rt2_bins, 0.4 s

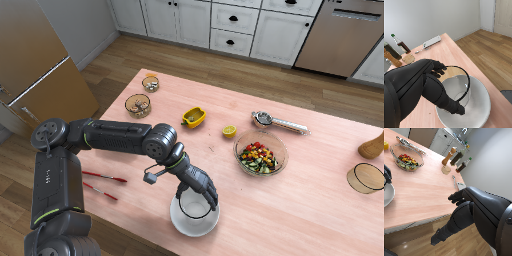R 346 36 1216, 0 0 -100, 100 0 0, 81, tips 13 -10 103, 18 89 104, 3 90 105, -11 90 102, -24 88 86. L 352 254 1083, -18 -27 -95, -76 65 -4, 81, tips 13 8 103, 19 -95 101, 4 -92 105, -10 -89 103, -23 -85 87. Camera 299 104 1651, 21 54 -81, 92 -39 -3

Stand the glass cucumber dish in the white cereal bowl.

0 128 128 128 128 128 128 0 128 128 128 128 128 128 128 128 128 128 128 128 128 128 128 126 127 122 119 136 128 21 128 128 128 128 128 128 128 128 128 128 128 128 128 128 128
